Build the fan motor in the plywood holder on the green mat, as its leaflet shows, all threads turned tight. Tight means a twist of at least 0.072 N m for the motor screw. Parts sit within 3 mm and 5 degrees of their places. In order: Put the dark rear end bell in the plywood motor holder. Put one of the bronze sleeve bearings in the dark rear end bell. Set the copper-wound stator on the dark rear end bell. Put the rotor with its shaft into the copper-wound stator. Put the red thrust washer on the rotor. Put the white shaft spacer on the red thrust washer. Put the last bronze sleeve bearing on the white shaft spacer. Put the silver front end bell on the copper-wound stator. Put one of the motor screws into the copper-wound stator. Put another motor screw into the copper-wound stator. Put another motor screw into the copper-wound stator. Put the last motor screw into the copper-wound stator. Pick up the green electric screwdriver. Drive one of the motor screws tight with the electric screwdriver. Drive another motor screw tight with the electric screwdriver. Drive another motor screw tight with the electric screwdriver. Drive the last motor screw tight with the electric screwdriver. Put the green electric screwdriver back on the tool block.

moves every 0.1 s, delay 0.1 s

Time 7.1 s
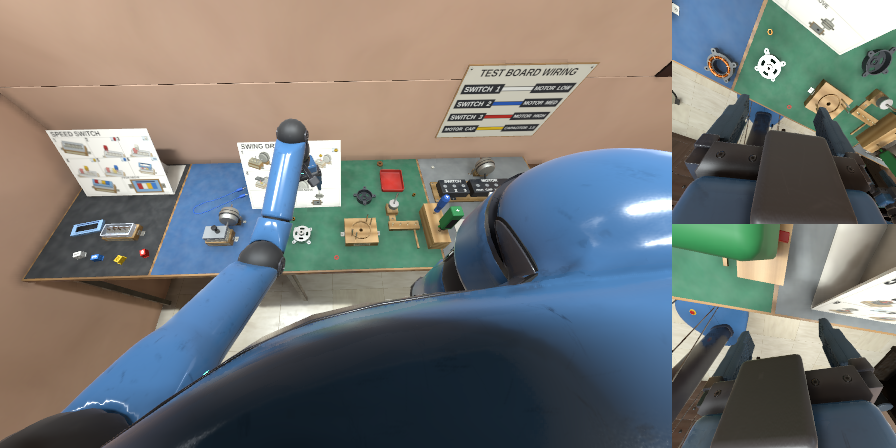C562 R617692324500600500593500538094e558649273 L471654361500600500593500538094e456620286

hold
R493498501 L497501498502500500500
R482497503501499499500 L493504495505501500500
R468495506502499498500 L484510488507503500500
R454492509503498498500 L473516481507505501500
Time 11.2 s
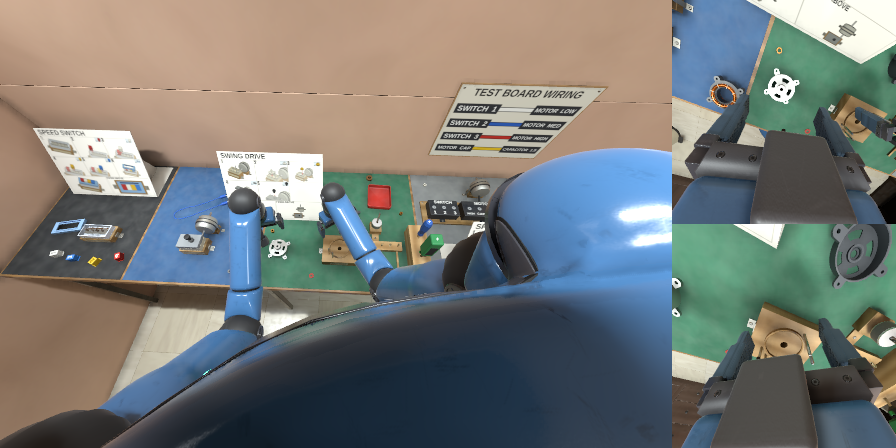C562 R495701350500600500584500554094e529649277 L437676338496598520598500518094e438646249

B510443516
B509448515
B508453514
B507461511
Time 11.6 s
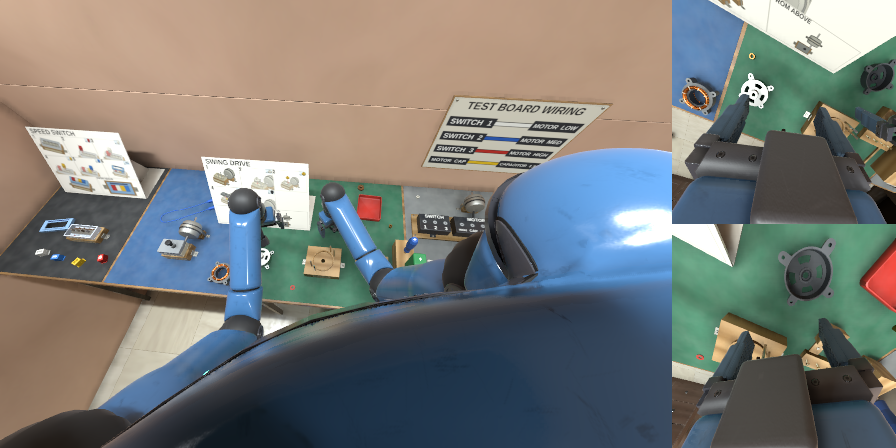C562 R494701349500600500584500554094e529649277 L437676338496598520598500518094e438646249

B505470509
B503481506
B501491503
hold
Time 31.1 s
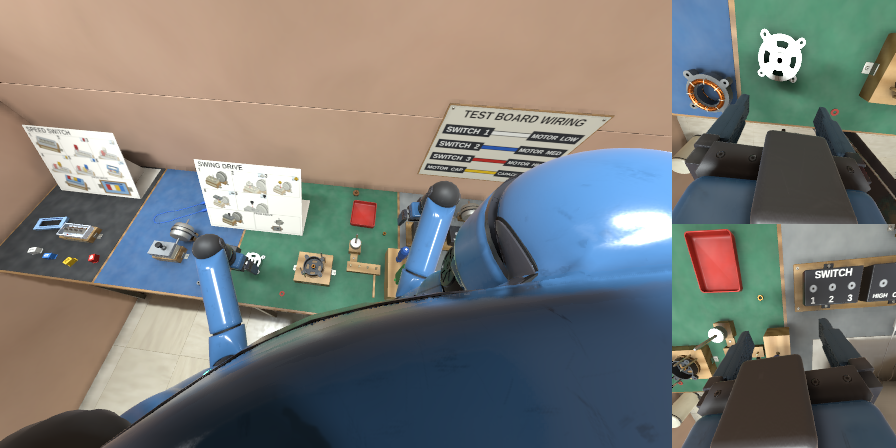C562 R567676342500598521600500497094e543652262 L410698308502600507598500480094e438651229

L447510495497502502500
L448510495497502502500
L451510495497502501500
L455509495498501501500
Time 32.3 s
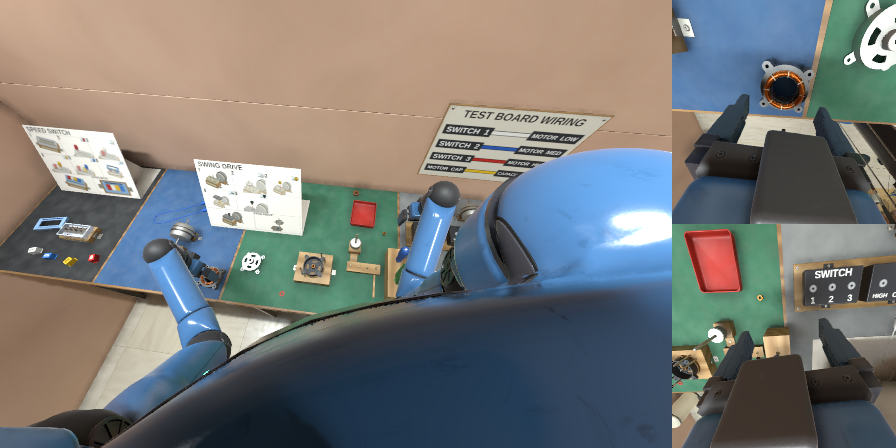C562 R567676342500598520600500497094e543652262 L374705304500600500597500475094e423647241

L501520506
L501525505
L501525503
L501522502
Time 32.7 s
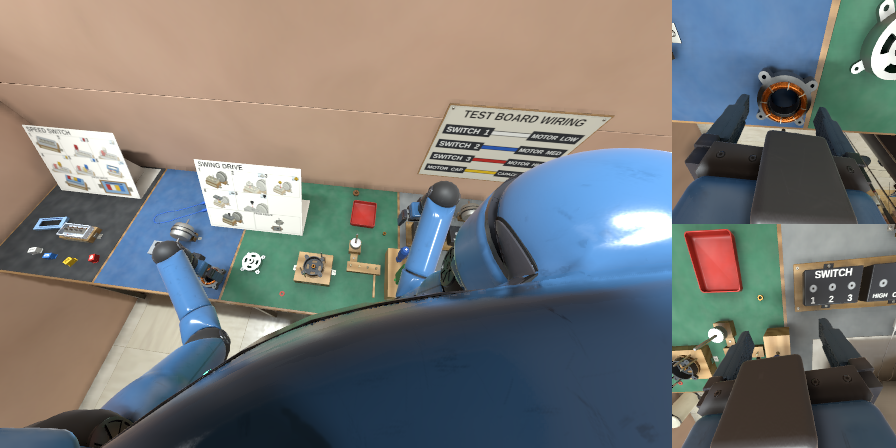C562 R567676342500598520600500497094e543652262 L374714306500600500597500475094e423646243

L500517500
L500509499
hold
L500500500
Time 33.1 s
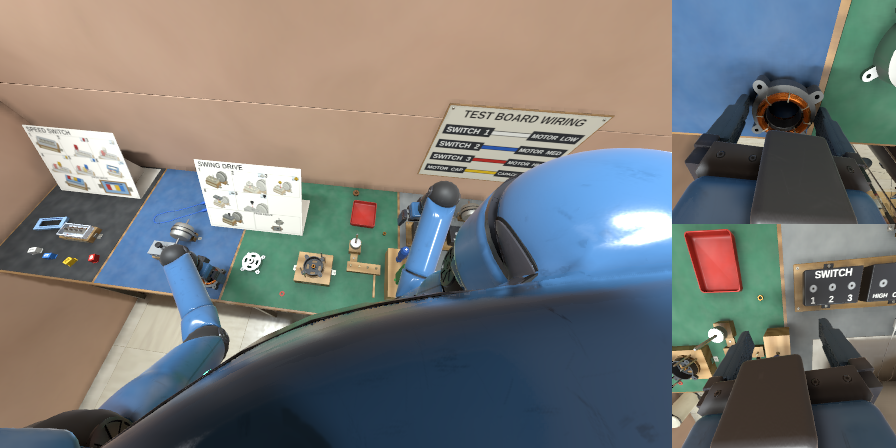C562 R568676342500598520600500497094e543652262 L374720306500600500597500475094e422646244

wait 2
L500499500500500500460
L500499500500500500460
L500500500500500500460
hold
L500500500500500500460
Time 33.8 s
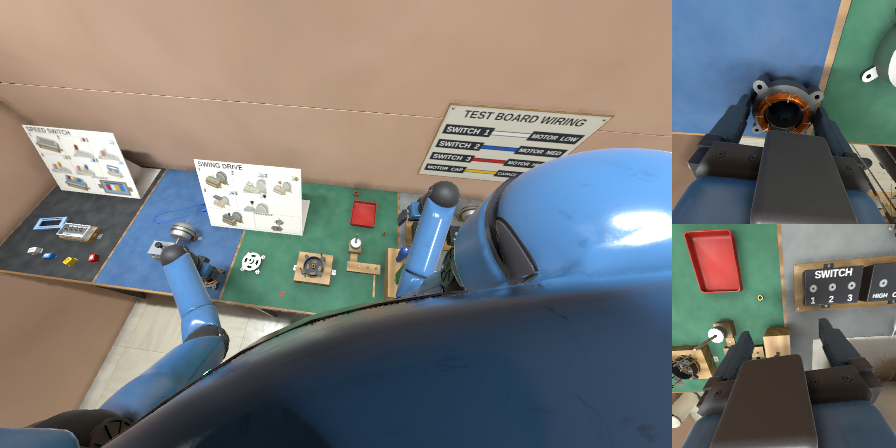C562 R567676342500598520600500497094e543652262 L374720307500600500597500475083e422646244

L500500500500500500490
L500498500500500500490
L500489500500500500490
L501479500
L504474501
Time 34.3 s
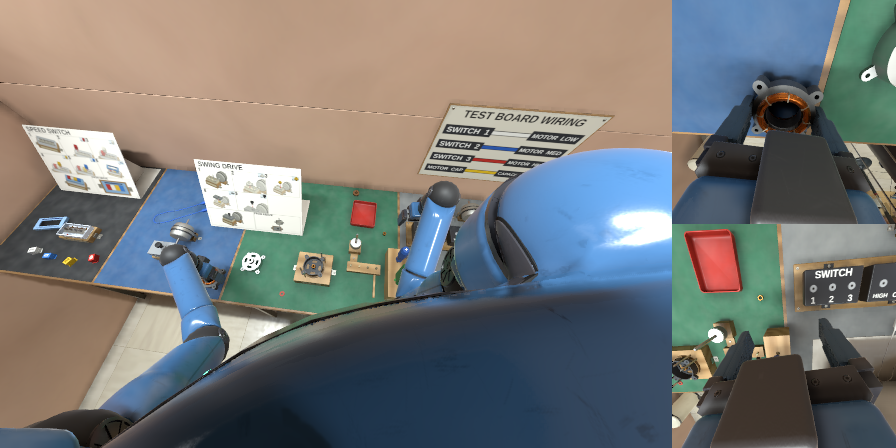C562 R568676342500598520600500497094e543652262 L375719306500600500597500475082e423646244

L510473501
L519477504500499500500
L529483506
L540487507500499500500
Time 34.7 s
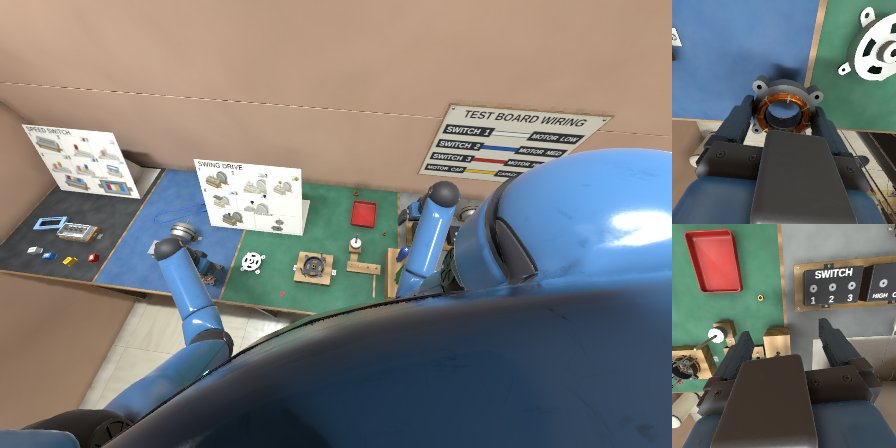C562 R568676342500598520600500497094e543652262 L379709307500600500597500476082e425647242

L547487509500499500500
L550487509500498500500
L550486509
L550486509500499499500
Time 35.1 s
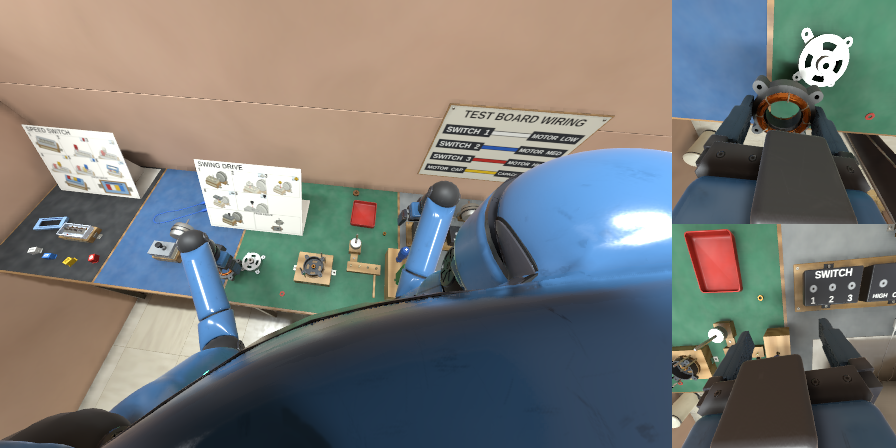C562 R568676342500598520600500497094e543652262 L399703311499600500597501478082e433649238

L550487509500499499500
L550487509500498500500
L550487510500498500500
L551487509
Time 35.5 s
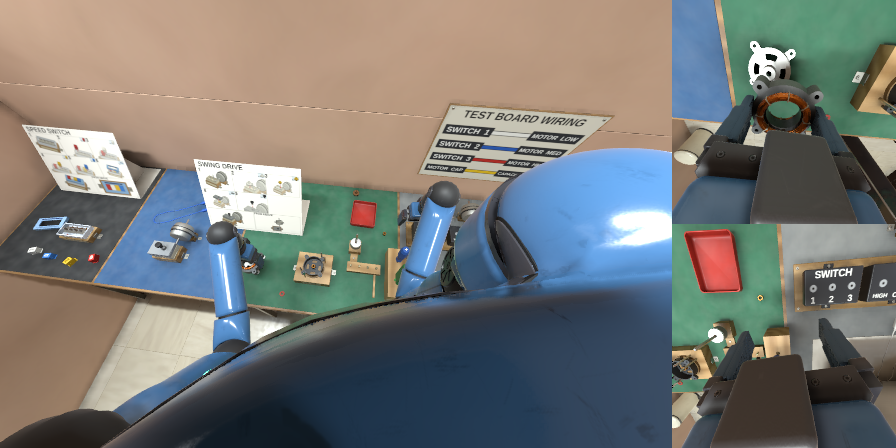C562 R568676342500598520600500497094e543652262 L421698315499600500598501480082e438650237

L551489507500499499500
L552491505500498499500
L552493503
L552496500500498500500
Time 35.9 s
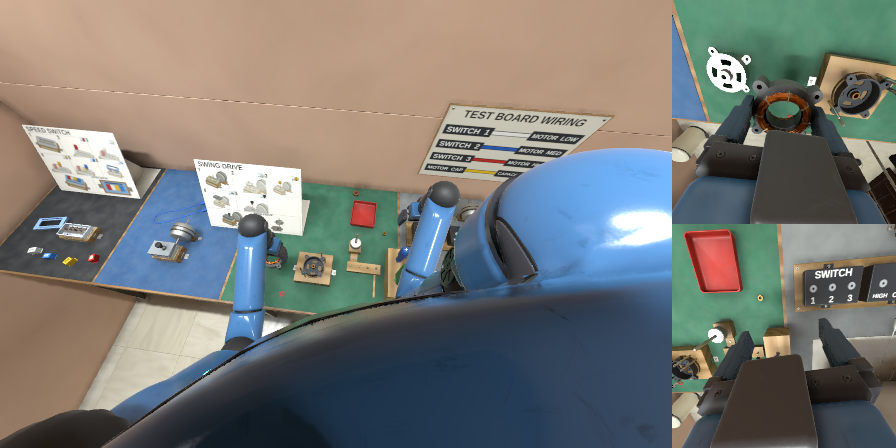C562 R567676342500598520600500497094e543652262 L443694317500600499598500482082e442649239

L551499497
L548500495500499499500
L543502494500499499500
L532502495
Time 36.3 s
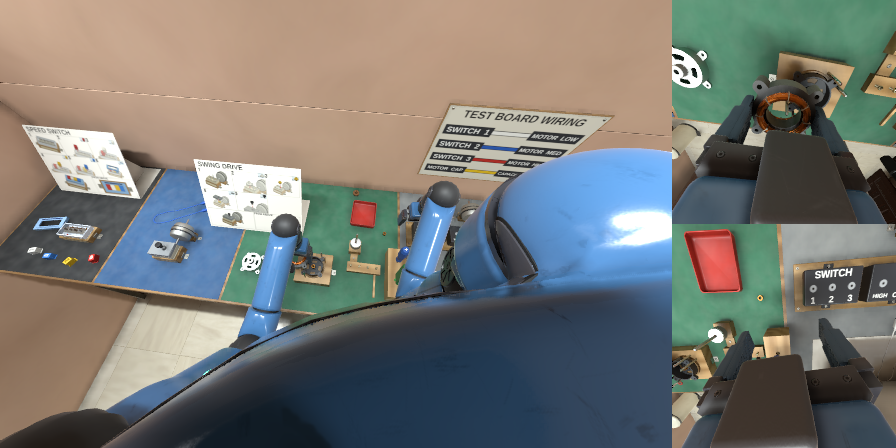C562 R567676342500598520600500497094e543652262 L465694316499600499599501484082e447649240

L520501496
L509499498501499499500
hold
L500498500500500500500
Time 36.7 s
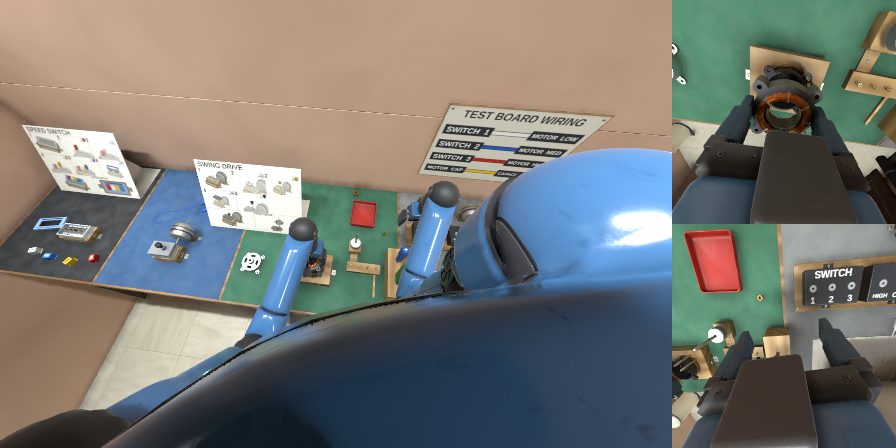C562 R567676342500598520600500497094e542652262 L475695314500600500599500486082e449649239

hold
hold
hold
L500505500
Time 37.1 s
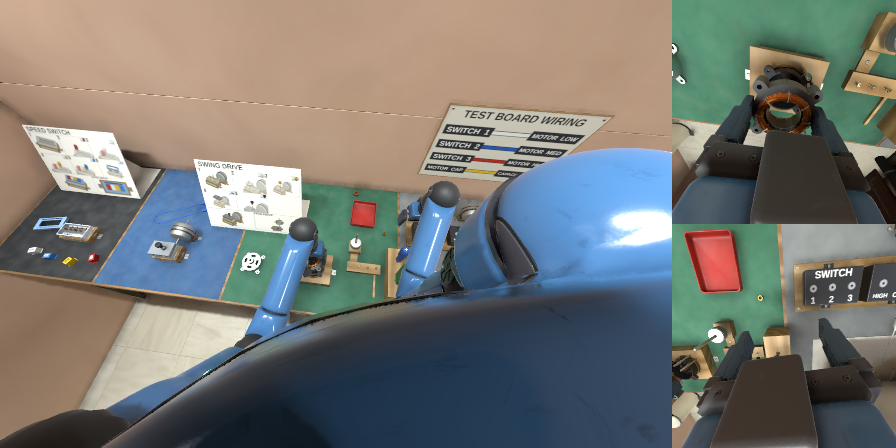C562 R567676342500598520600500497094e543652262 L475695314500600500599500486082e449649240

L500511500
L500511499
L500508500
L500511499
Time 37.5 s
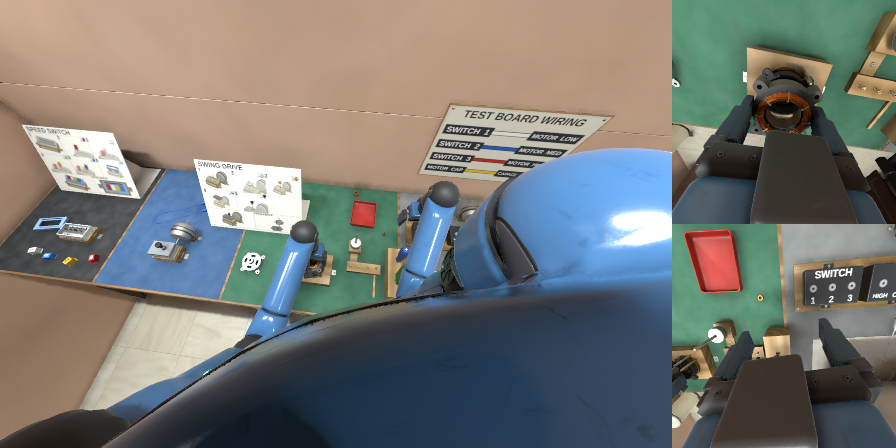C562 R567676342500598520600500497094e543652262 L475700314500600499599500486082e449649239

L500514500
L499512500
L499508500
L499506500
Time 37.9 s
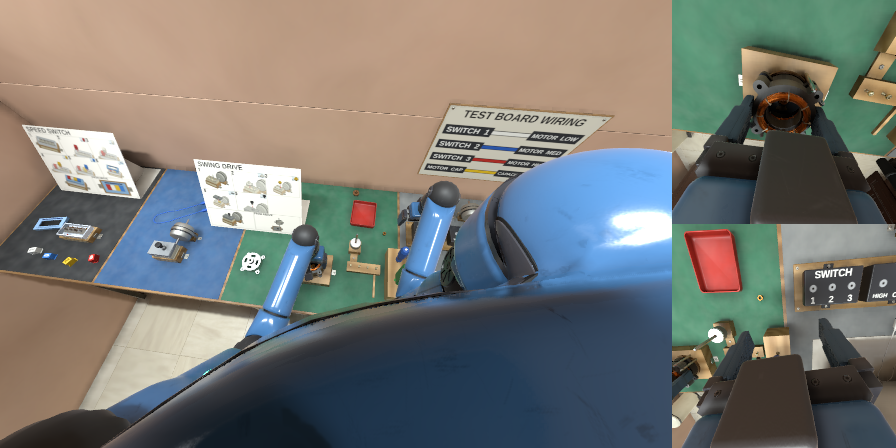C562 R567676342500598520600500497094e543652262 L475706314500600499599500486082e449649239

L500505500
hold
hold
L499501500500500500512
hold
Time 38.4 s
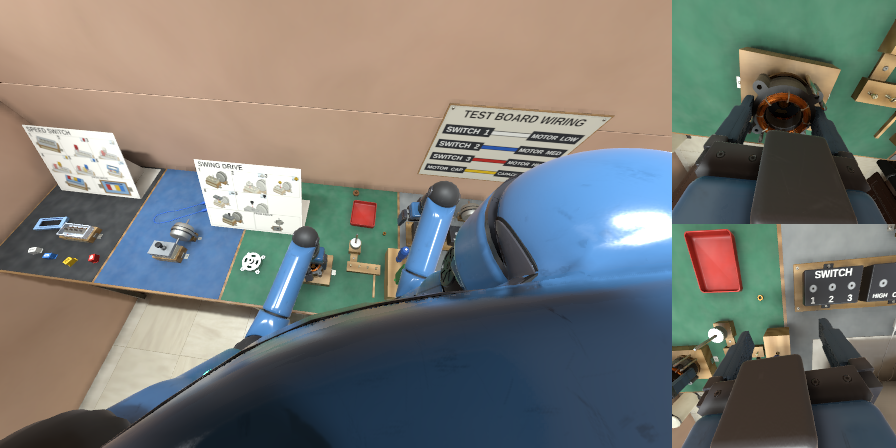C562 R567676342500598520600500497094e543652262 L475708314500600500599500486082e449649239

hold
hold
L500499500
L500492500
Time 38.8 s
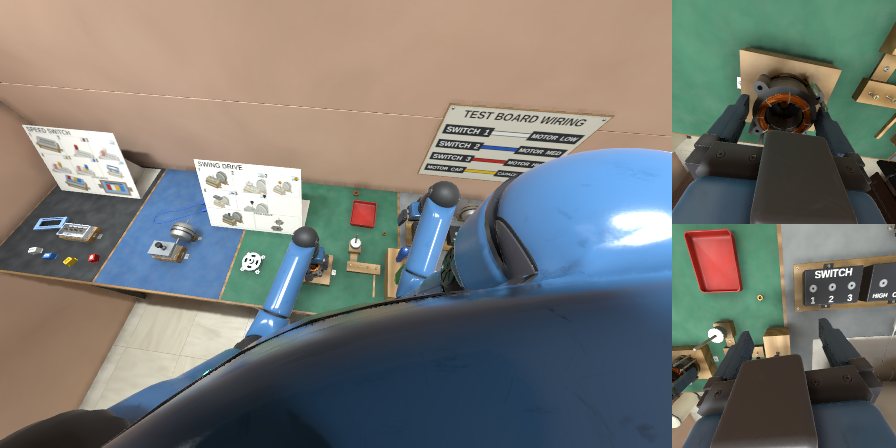C562 R567676342500598520600500497094e543652262 L475708314500600500599500486094e449649239

L501484500
L501478499
L500475499
L500479500
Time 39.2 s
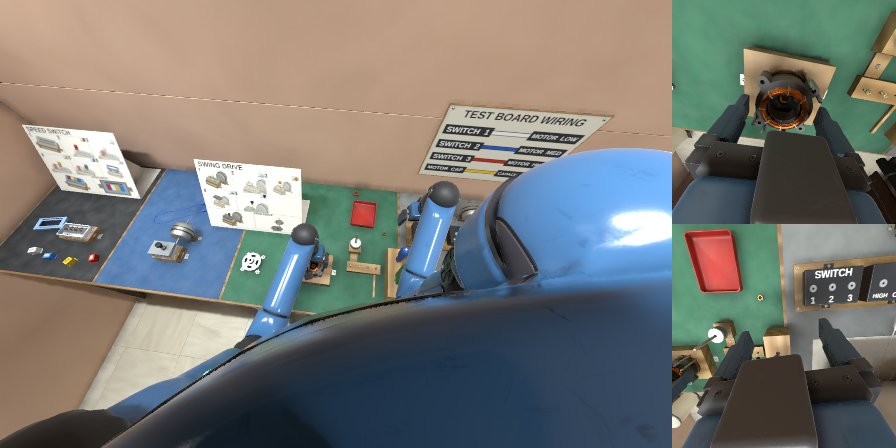C562 R567676342500598520600500497094e543652262 L475702314500600500599500486094e449649239

L500486501
L500493500
hold
hold
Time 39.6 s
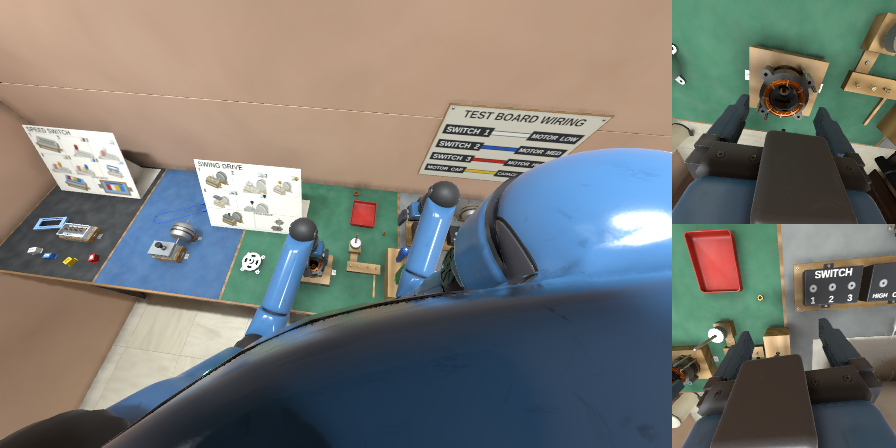C562 R567676342500598520600500497094e543652262 L475695314500600500599500486094e449649240

hold
L509499504501504500460
L520499510502508499460
L532498515502513498460
L541497519503516498460
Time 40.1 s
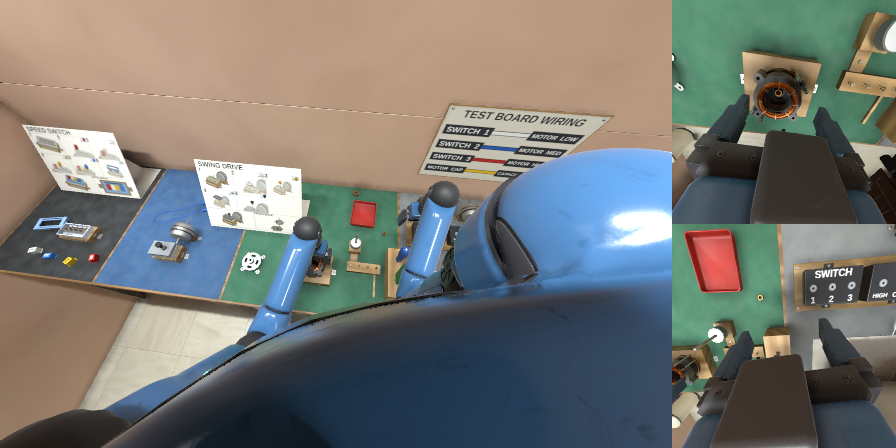C562 R568676342500598521600500497094e543652262 L478695316500600501598500481094e451648242

L545496520503518499460
L545496520504518499472
L543496519504517498500
L538496517503515498500
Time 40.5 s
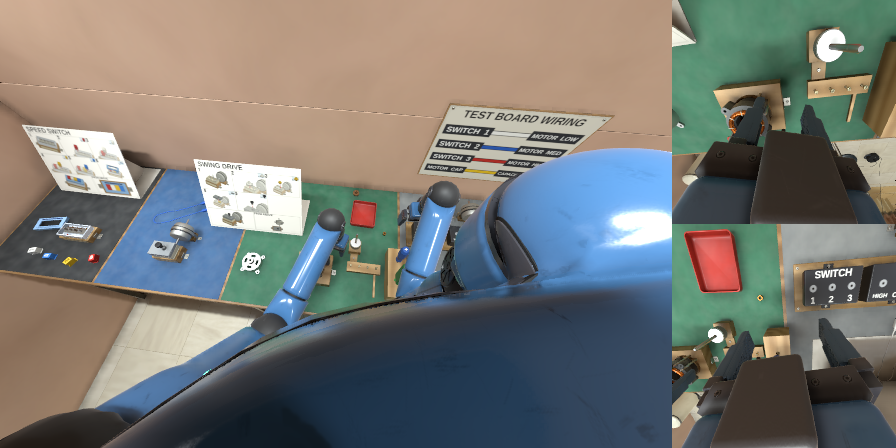C562 R567676342500598520600500497094e542652262 L498694325503600505589500455054e459644251

L528497513503511499500
L518498508502507499500
L508499504501504499500
L502499501
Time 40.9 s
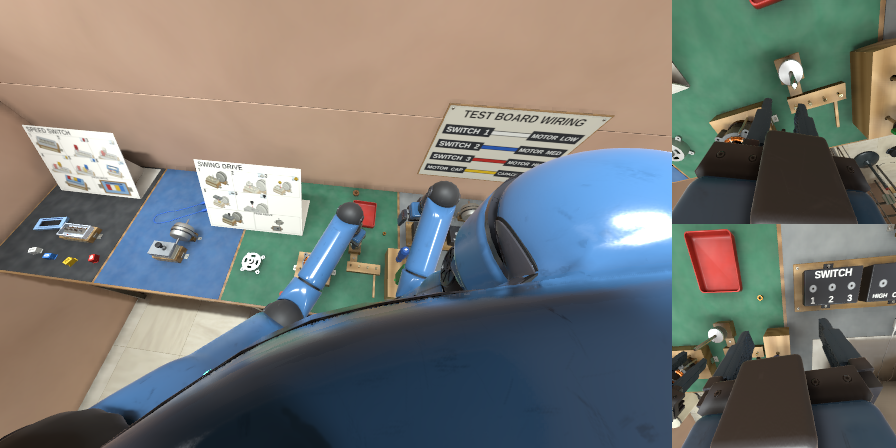C562 R567676342500598520600500497094e542652262 L511693330506600508580500440030e466639258

hold
hold
hold
L501506502500504500500
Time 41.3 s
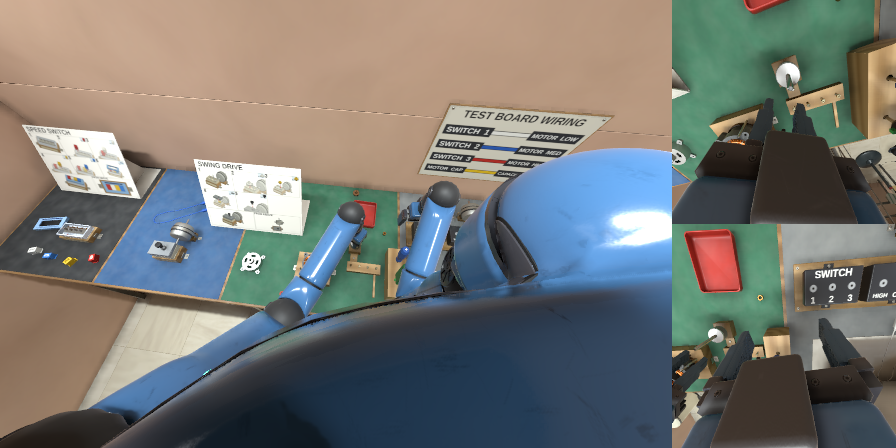C562 R567676342500598520600500497094e543652262 L512692331506599508579500439030e466639258

L502512504500508500500
L502518506500512500500
L503521508500515500500
L506519509500513500500
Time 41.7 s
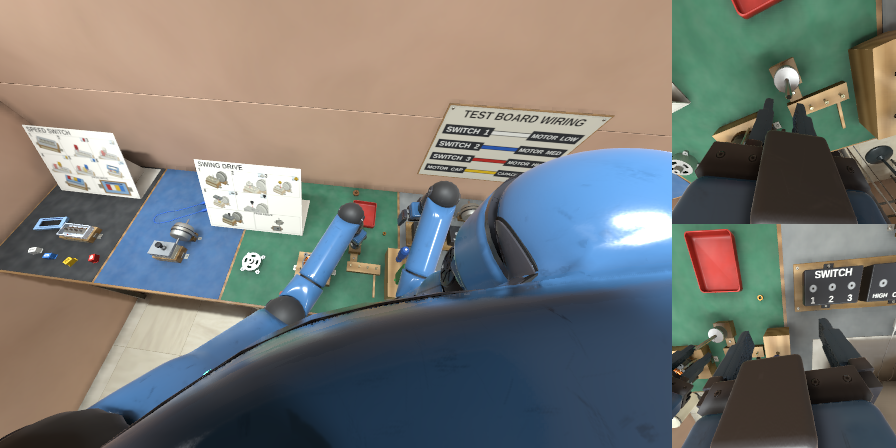C562 R567676342500598521600500497094e543652262 L513698332507599507572500430030e467638260

L509514510500509500500
L512509510
L512505509501501500500
L507502505
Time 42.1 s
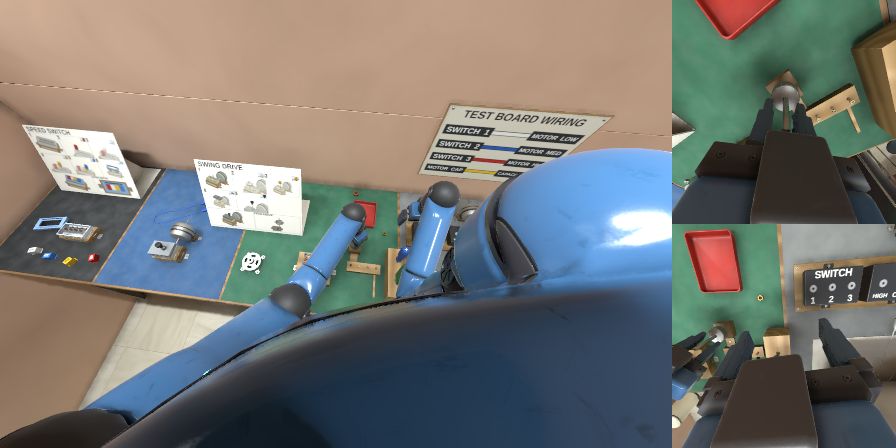C562 R567676342500598520600500497094e543652262 L517704336508600506561500421030e471633266

hold
hold
hold
L500500500
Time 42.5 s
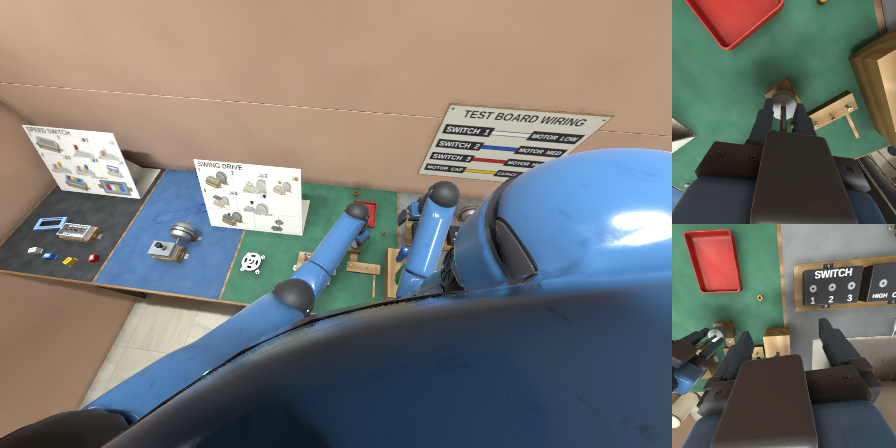C562 R567676342500598520600500497094e543652262 L518705338508599507561500421030e472631267

hold
hold
hold
L500499500500500500470
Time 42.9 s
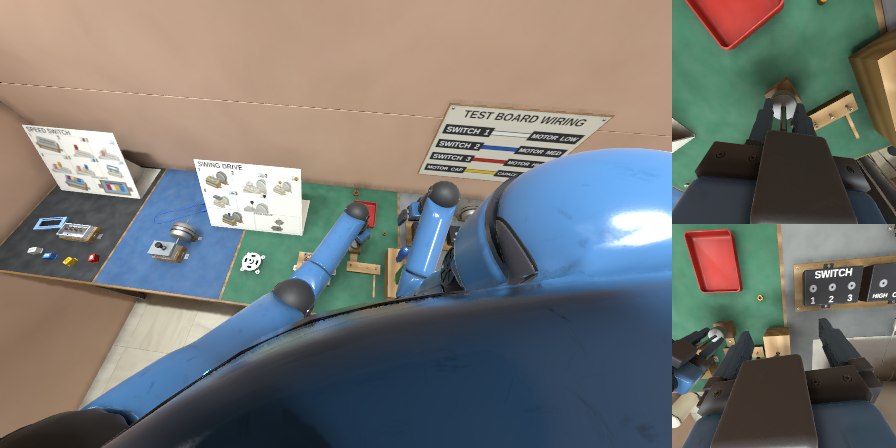C562 R567676342500598520600500497094e542652262 L518705338508599507561500421030e472631267

hold
hold
hold
hold
hold
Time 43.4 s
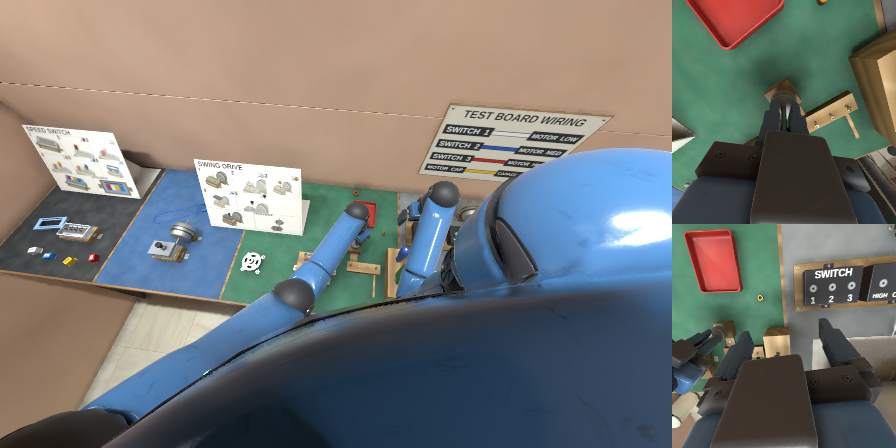C562 R567676342500598520600500497094e543652262 L518705338508599507561500421009e472631267

hold
hold
L500495500
L500485500
L500472500
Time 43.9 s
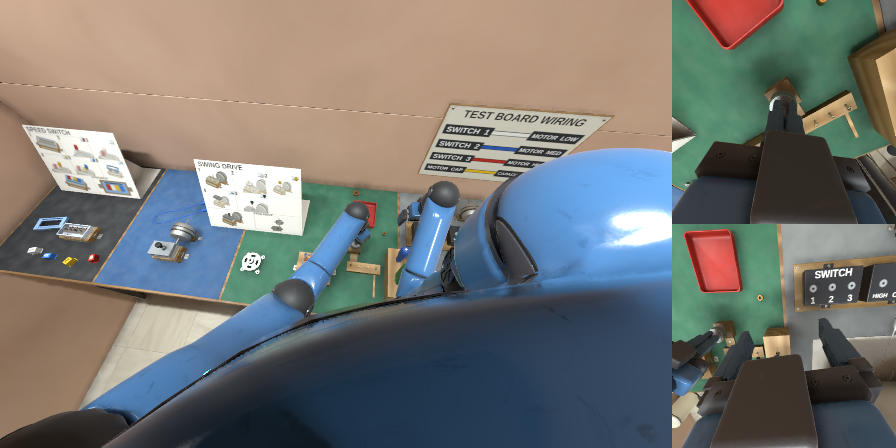C562 R567676342500598520600500497094e543652262 L518704338508599506561500421008e472631267

L498463499
L494459497500498500500
L488462493500494500500
L481467489500491500500
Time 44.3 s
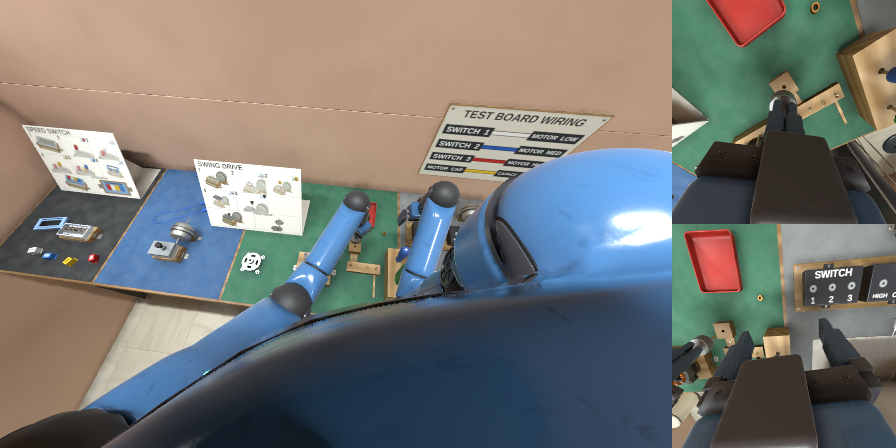C562 R567676342500598520600500497094e543652262 L517688337508599507563500422008e470633265

L473472485499488501500
L466477481499486501500
L460485478500486500500
L455493475500486500500
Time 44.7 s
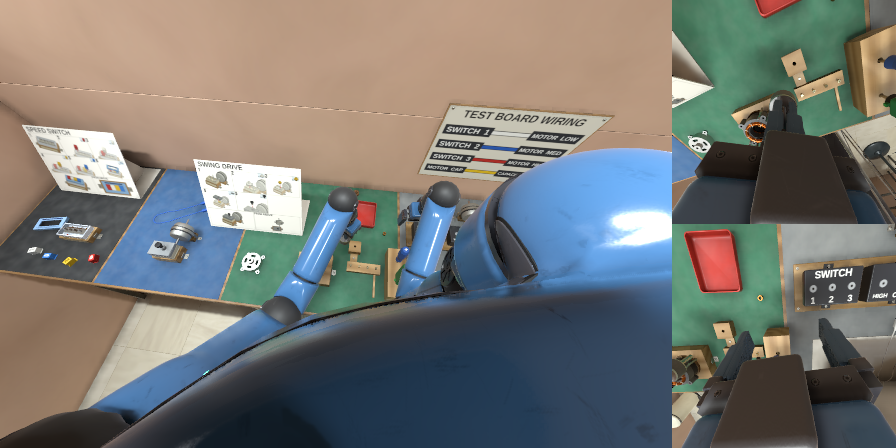C562 R567676342500598520600500497094e543652262 L504677330507599508576500435008e464639259

L453499474500485500500
L455503475500485501500
L459506477499487501500
L467507481499489500500
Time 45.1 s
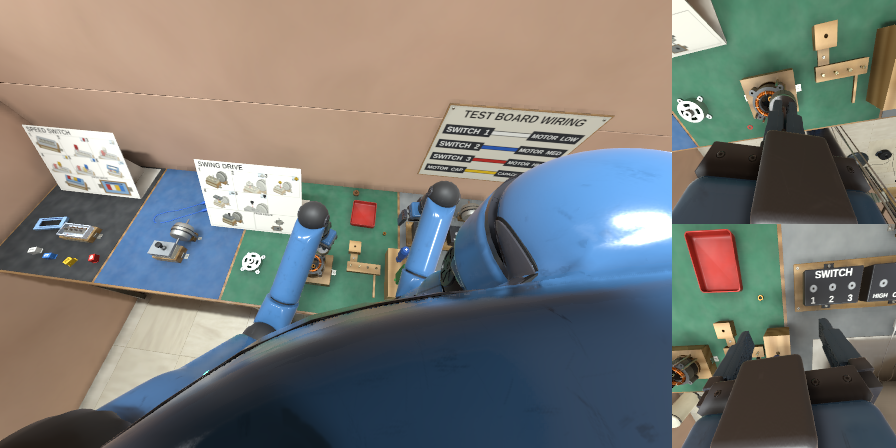C562 R568676342500598520600500497094e543652262 L485677320505599509588500453008e454646247

L477506487500492500500
L488504493
L495501497500498501500
hold
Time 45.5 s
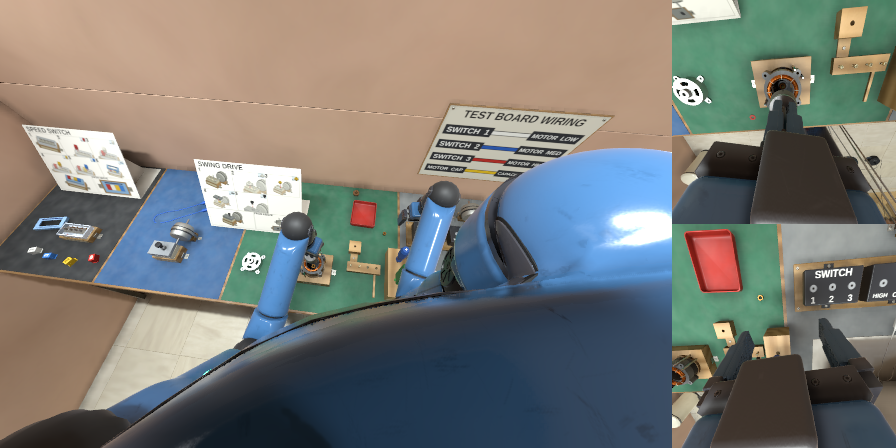C562 R568676342500598520600500497094e543652262 L476679315504599510592500461008e449649239

L501499500500500500500
hold
hold
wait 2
L500510500
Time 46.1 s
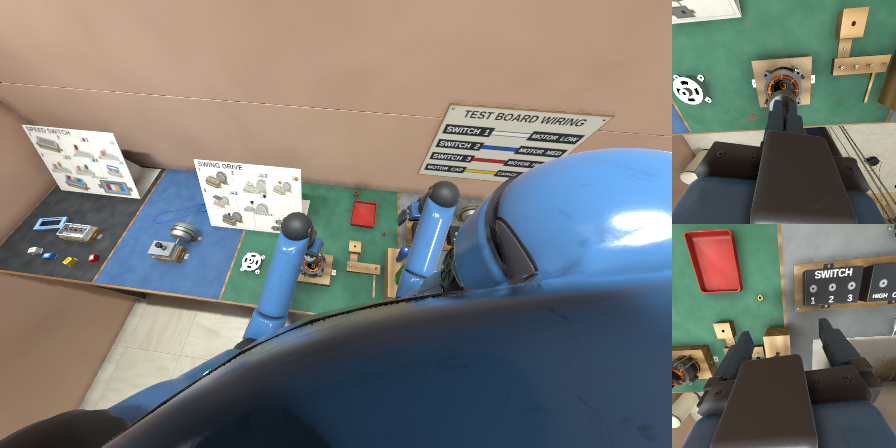C562 R567676342500598520600500497094e543652262 L476679315504599510592500462008e449649238

L500521500
L499525499
L499524500
L500518500
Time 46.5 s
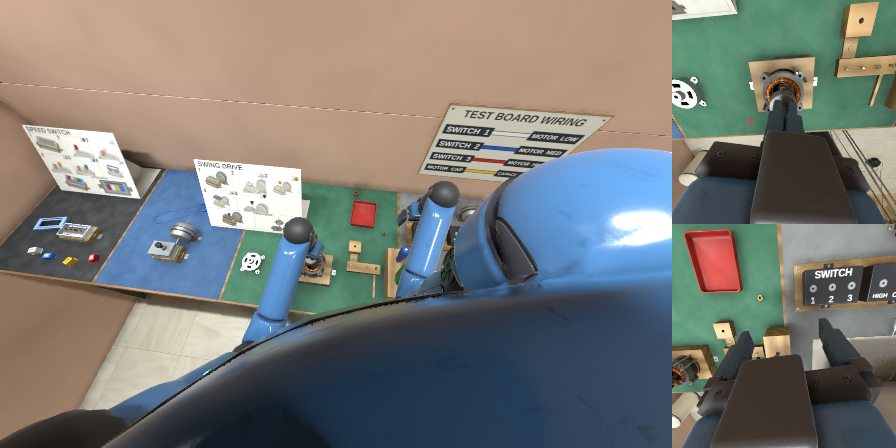C562 R567676342500598520600500497094e543652262 L476687315503599509592500462008e448650236

L500513499
L500515499
L500519500
L500515500
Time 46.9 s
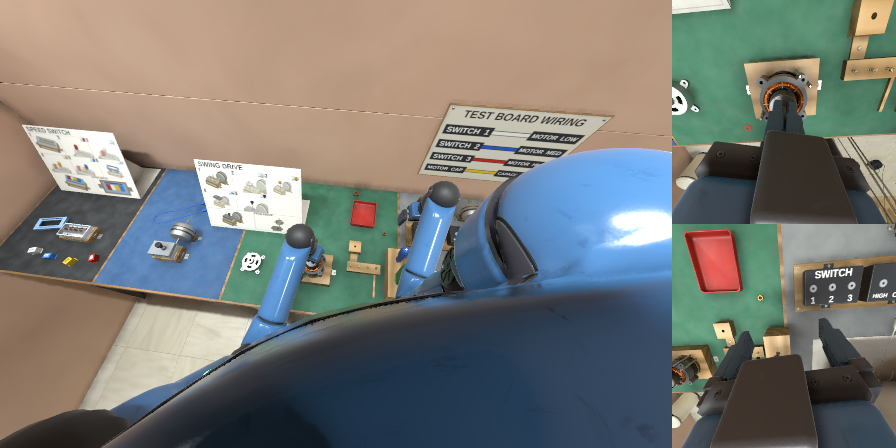C562 R567676342500598520600500497094e543652262 L476695315504599510592500462008e448650235

L500509500
L500504500
hold
hold
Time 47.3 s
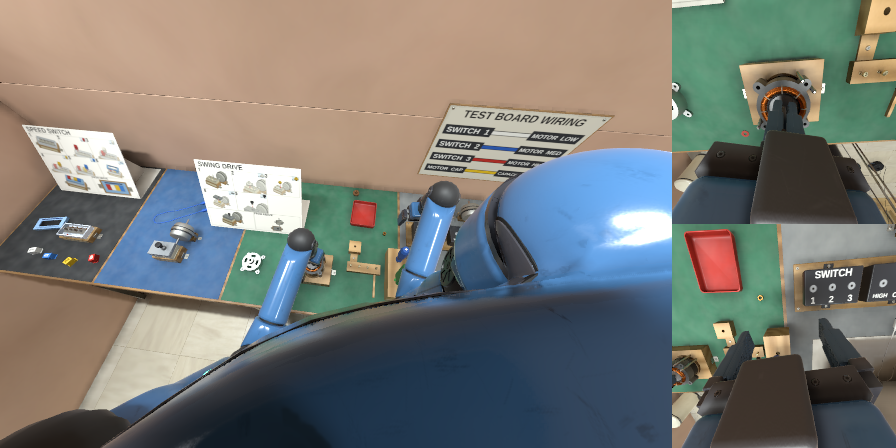C562 R567676342500598520600500497094e543652262 L476701315504599510592500462008e447650234

L500500499500500500510
hold
hold
hold
L500500500
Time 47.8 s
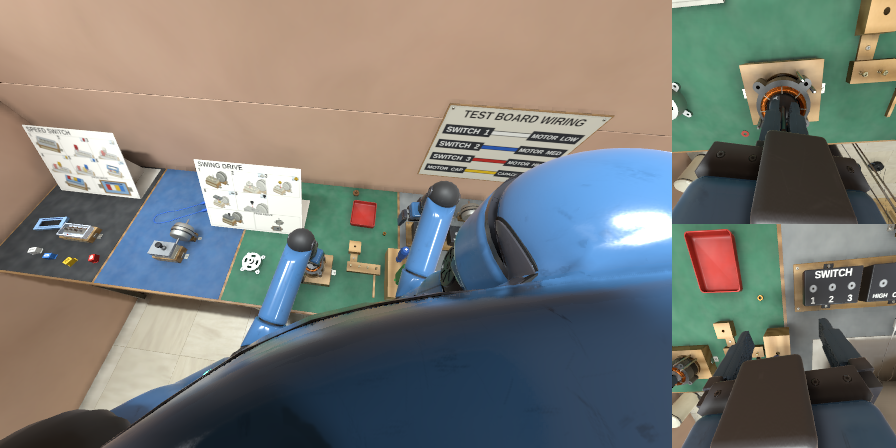C562 R567676342500598520600500497094e543652262 L476701315504599510592500462018e447650234

hold
L500495500
L500487499
L498483495
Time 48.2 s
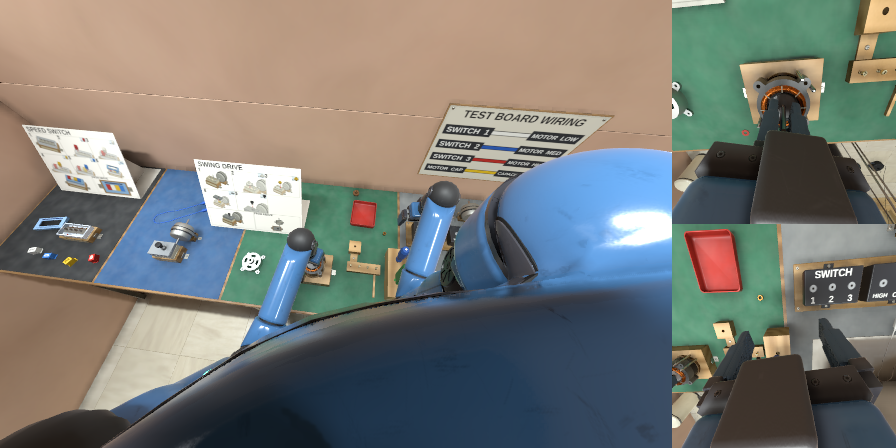C562 R567676342500598520600500497094e543652262 L476699315504599510592500462018e447650234

L495485487
L491488480
L488490478500499500500
L483495478501496500500
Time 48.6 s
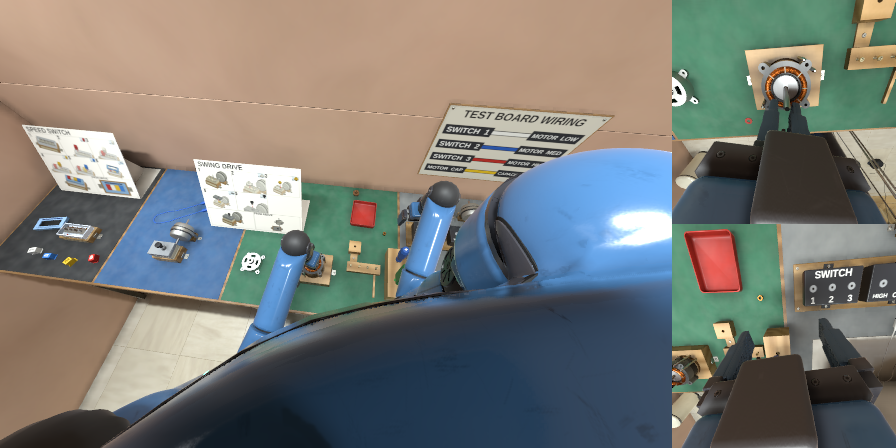C562 R567676342500598520600500497094e543652262 L473693309504599510592500462018e446651230

L476502480503492499500
L469511480504490499500
L463520477504489499500
L462525476504490499500
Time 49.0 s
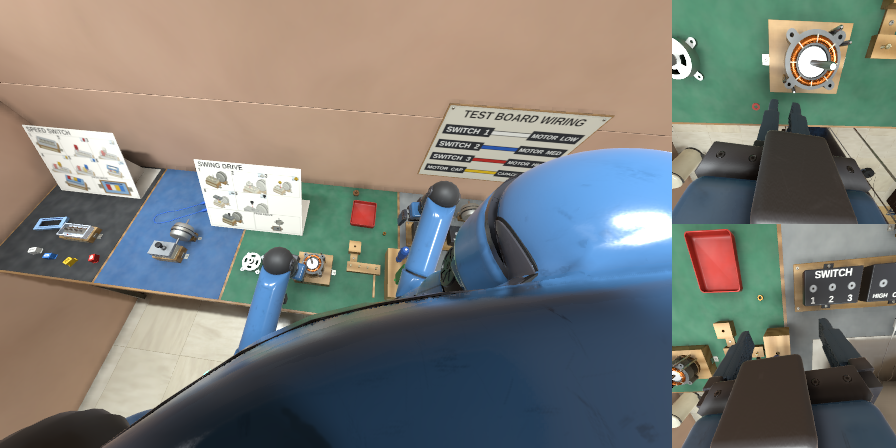C562 R567676342500598520600500497094e543652262 L461695300504599515596500473018e441652216

L464526477503492499500
L471522481503494500500
L480515488502495500500
L489508494501497500500
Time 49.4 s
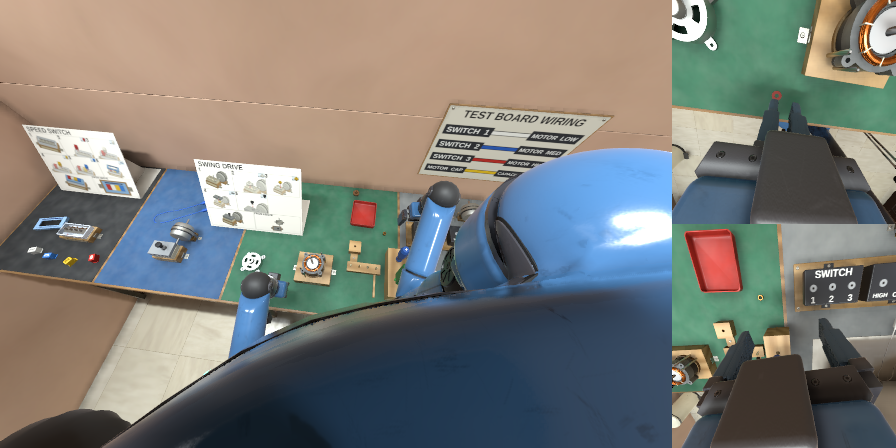C562 R568676342500598521600500497094e543652262 L448705291504598519599500484018e441650200

L495503498
hold
L500500500
hold
hold
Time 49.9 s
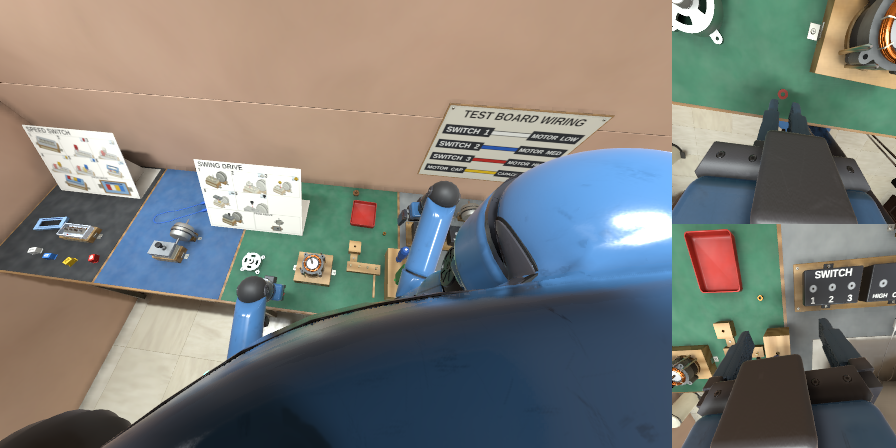C562 R567676342500598520600500497094e543652262 L444707290503598520599500487018e442649197

L500509502500500500516
L500520505
L501529506
L501532507
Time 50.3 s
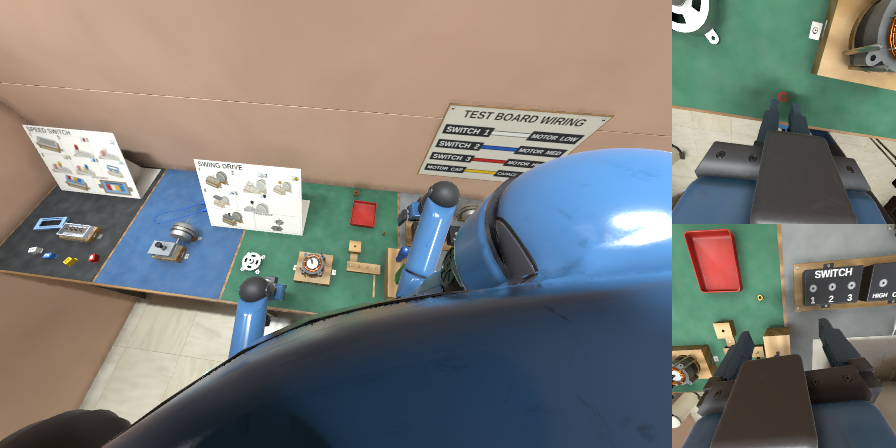C562 R567676342500598521600500497094e543652262 L444711291503598520599500487018e442650199

L500527505
L500517504
L500508501
hold
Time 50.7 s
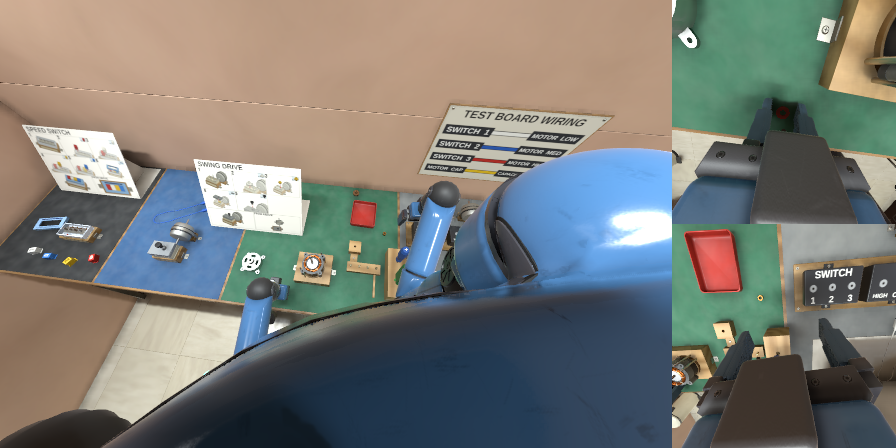C562 R567676342500598520600500497094e543652262 L445723293503598520599500487034e442650202

hold
L500500500
hold
hold
L500500500500500500466
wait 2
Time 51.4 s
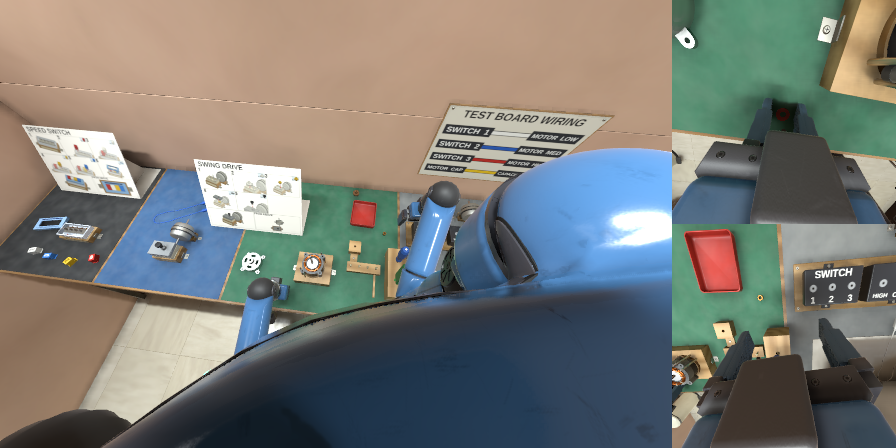C562 R567676342500598520600500497094e543652262 L445723293503598520599500487034e442650203

hold
hold
hold
L500495500
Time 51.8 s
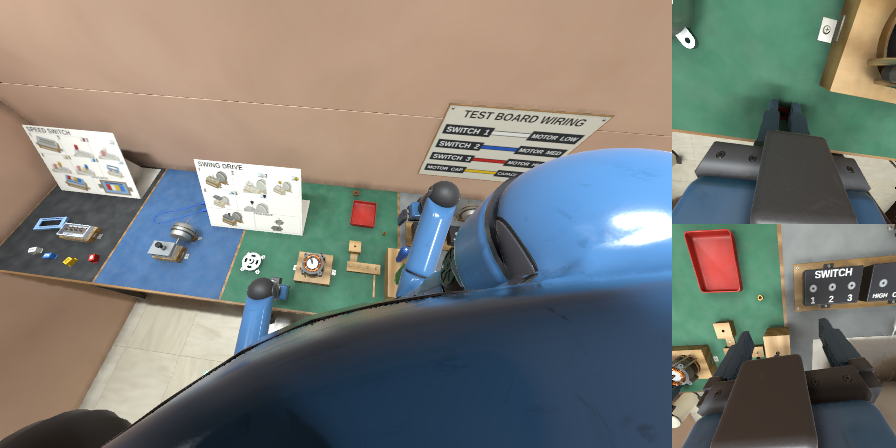C562 R567676342500598521600500497094e543652262 L445723293503598520599500487018e442650203

L500485500
L502473501
L506464504
L511459509
